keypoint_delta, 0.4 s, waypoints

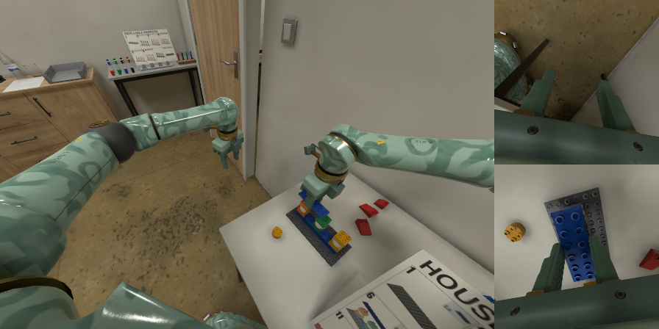R 199 427 268, 1 100 0, 86 0 51, 31. L -64 449 460, 1 100 1, 63 -1 78, 52. Base. Camera 1301, 0 71 70, 100 0 0

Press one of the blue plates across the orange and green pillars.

R501505500527500516474501485 L500499500 B500500500
